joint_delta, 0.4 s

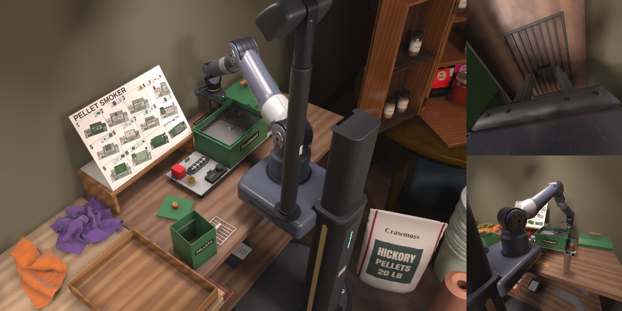R joints 16 71 52 0 57 -113, 637 -171 49, 0 0 -100, 99 12 0, 46. Torso joints 580. Base. Camera -630 959 1278, 53 -52 -66, -71 -70 -1

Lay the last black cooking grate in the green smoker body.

R499509497500493501500 B500500500
